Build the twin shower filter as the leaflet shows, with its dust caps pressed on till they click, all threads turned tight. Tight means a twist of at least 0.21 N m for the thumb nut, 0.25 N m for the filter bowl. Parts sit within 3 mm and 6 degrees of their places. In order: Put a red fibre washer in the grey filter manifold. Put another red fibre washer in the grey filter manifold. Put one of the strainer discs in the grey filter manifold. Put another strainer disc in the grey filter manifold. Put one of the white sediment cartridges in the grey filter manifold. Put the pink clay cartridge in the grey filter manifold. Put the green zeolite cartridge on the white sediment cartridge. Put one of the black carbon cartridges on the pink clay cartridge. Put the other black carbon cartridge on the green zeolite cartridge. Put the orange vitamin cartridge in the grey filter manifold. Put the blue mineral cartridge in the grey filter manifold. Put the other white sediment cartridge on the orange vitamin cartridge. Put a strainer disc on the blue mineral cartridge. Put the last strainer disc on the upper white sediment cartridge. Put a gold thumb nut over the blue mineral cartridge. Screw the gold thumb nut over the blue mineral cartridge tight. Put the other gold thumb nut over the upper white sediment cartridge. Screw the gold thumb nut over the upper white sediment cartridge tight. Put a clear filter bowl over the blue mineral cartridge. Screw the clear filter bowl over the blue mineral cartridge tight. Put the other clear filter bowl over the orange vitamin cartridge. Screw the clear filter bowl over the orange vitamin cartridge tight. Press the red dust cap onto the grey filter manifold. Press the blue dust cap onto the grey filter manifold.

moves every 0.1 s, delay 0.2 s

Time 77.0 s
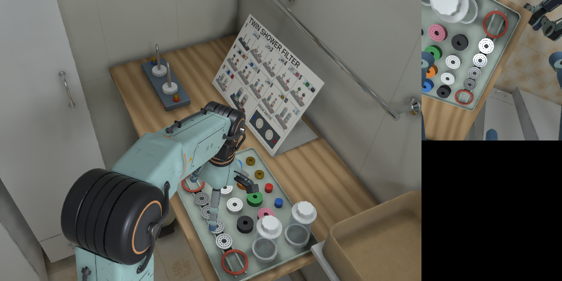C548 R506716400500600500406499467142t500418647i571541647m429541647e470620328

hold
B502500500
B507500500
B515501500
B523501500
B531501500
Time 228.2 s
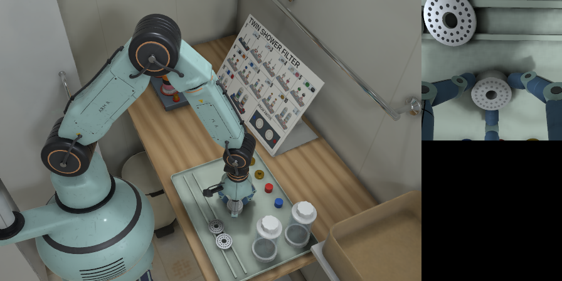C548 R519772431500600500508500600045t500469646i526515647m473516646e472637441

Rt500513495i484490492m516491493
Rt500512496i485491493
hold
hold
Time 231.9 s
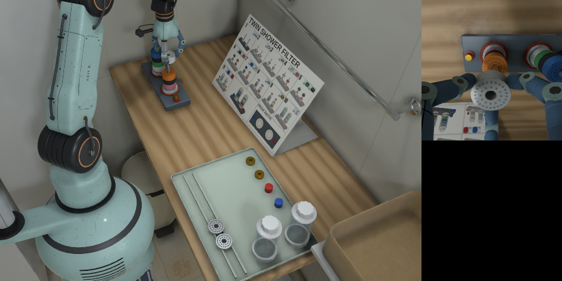C548 R464731556500600499508501600042t500470646i524514646m475515646e428632485

R500500499
R500501500
R499503500
R499505500
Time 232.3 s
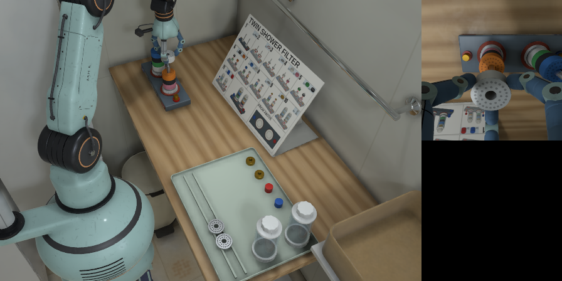C548 R463731556499600500508500600042t500470646i524514646m475515646e428632486

R499507500
R500509500
R500511500
R500514500
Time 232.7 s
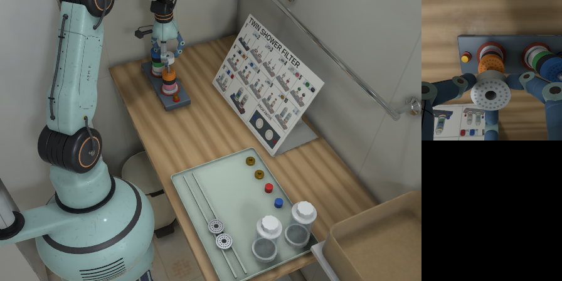C548 R463733557499600500508500600042t500470646i524514646m475515646e428633486

R500519500
R500522500
R500519500
R500513500i487491495m514491494
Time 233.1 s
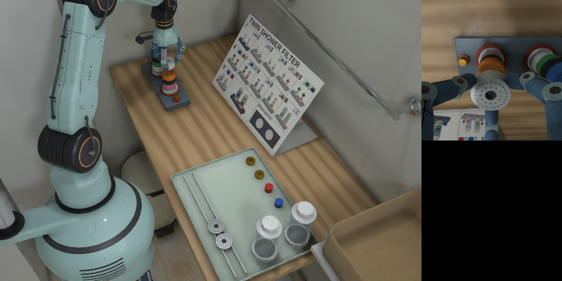C548 R463741557499600500508500600042t500470646i524514646m475515646e430635489

R500506500
hold
hold
Rt500506498i493495497m507495497
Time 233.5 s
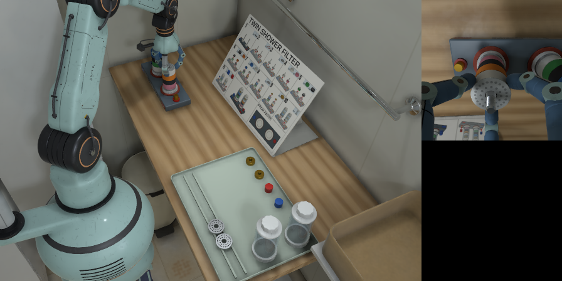C548 R463746557499600500508500600042t500470646i525514646m474514646e430637491

Rt500501500i499500500m501500500
Rt500498500i502501500m498501500
Rt500496500i504502500m497502500
Rt500493500i507504500m494503500
Rt500493500m494503500
Rt500496500m496502500
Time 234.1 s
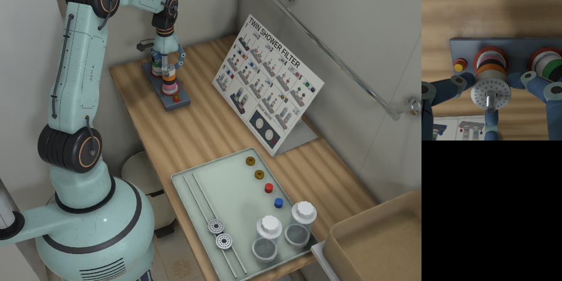C548 R463746557499600500508500600047t500468646i527516646m472516646e430637491

hold
R500496500
R500487500
R500482498
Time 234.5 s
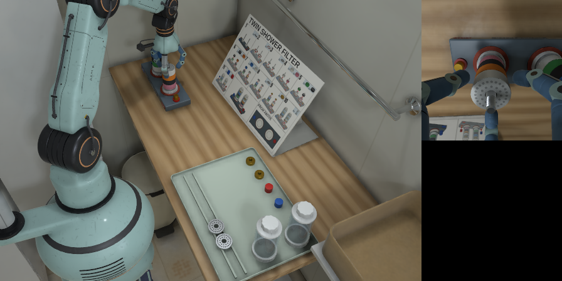C548 R463746557499600500508500600059t500462646i532519646m467518646e430637491

R500482496
R499487487
R498491473500501500500
R497493460500503500500
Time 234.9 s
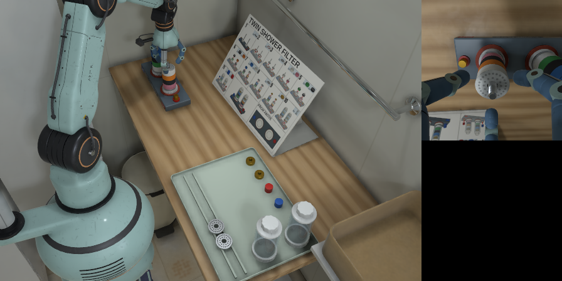C548 R463739556499600500508500600060t500462646i533519646m467518646e429634488

R498494450499504500500
R500496446499505500500
R502499445499505500500
R505503445499506500500
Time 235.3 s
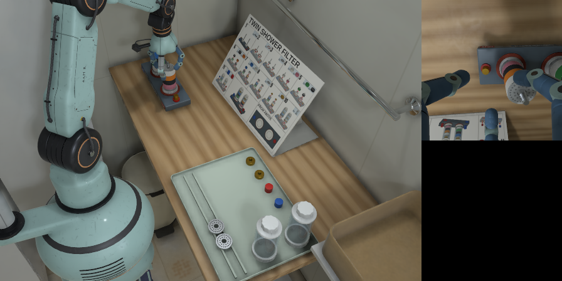C548 R462736540500600500512500599060t500462646i533519646m467518646e425626476

R510507447499506500500
R515512449499506500500
R520515450499507500500
R522516452499507500500
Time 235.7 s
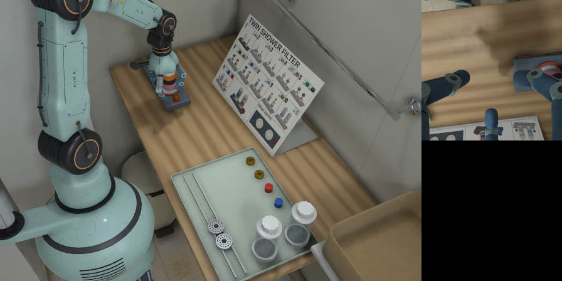C548 R465737516500600500520500598060t500462646i533519646m467518646e422620463

R523517453499507500500
R523517453500507500500
R523517452500507499500
R522516452499507499500
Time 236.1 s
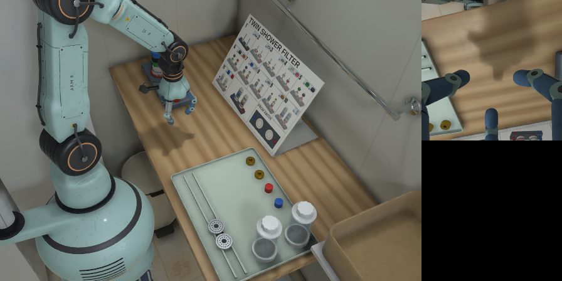C548 R474744495499600500530500595060t500462646i533519646m467518646e424619459

R522515451499507499500
R521514451499507499500
R520514450499507500500
R520514450499507500500
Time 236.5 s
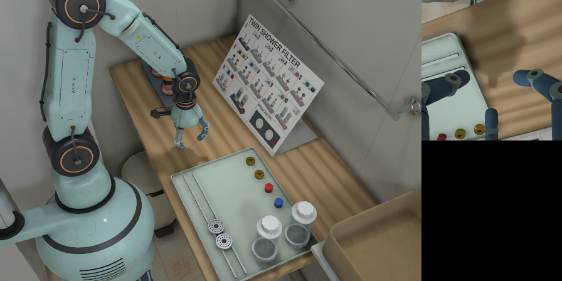C548 R484750474499600501540499592060t500462646i533519646m467518646e432620457

R520513449499507499500
R518512448498507499500
R518512448498506500500
R517512448499505500500
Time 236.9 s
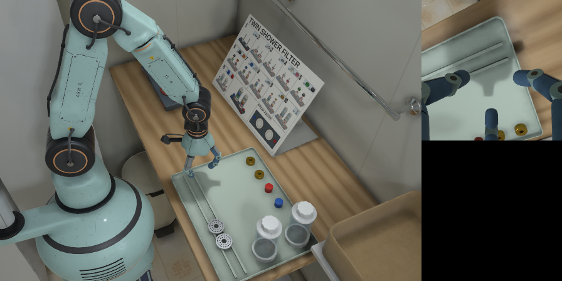C548 R492756453499600501549499587060t500462646i533519646m467518646e443622451

R517511447499505499500
R516510450499505499500
R513510456499504500500
R511509464
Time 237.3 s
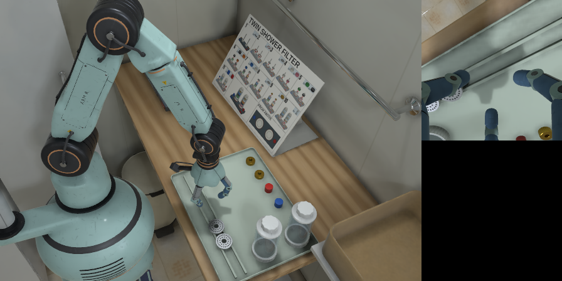C548 R500761430500600501557500582060t500462646i533519646m467518646e454625441

R508507475
R504504486
hold
hold
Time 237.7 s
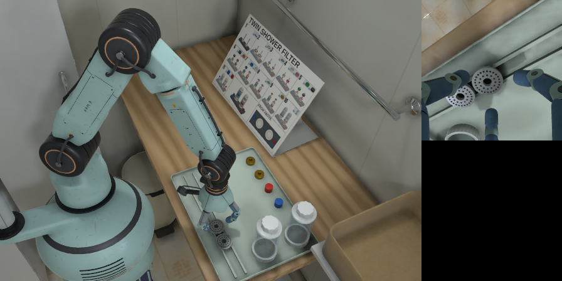C548 R504765414499600501560500580060t500462646i533519646m467518646e461629432

hold
hold
R500502501500498500500
R500504501500497500500
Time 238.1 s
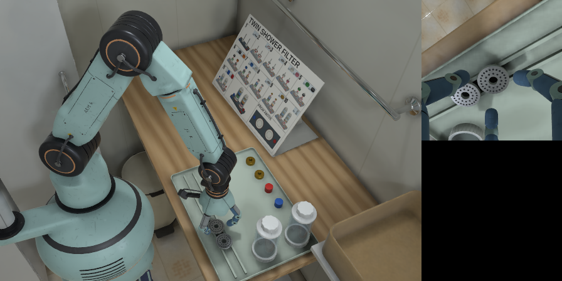C548 R505765413500600500560500580060t500462646i533519646m467518646e462629431

R500505501500496500500
R500506501500495500500
R500509501
R500512500
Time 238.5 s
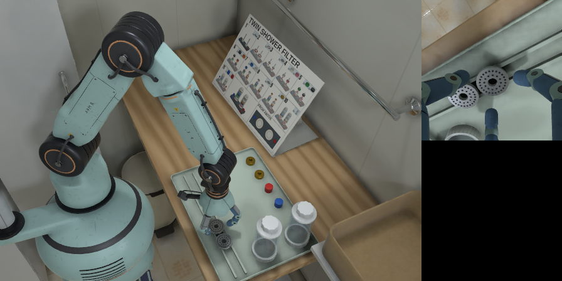C548 R505767413500600500556500583060t500462646i533519646m467518646e463630431

R500512500
R500510500
R500506500
hold
